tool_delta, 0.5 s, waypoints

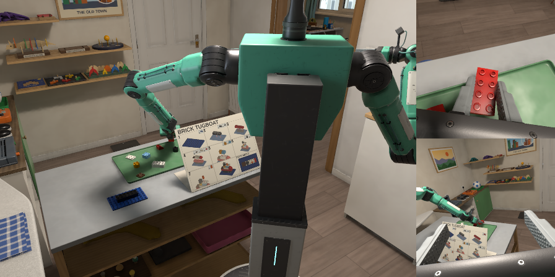R 616 305 1350, -86 7 50, 50 2 86, 110. L -225 840 1666, -6 69 72, 100 0 8, 30. Base. Camera 1700, -1 46 89, 100 1 0

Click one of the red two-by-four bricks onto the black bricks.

R500500501500500500500 L472372450532501470490 B500500500
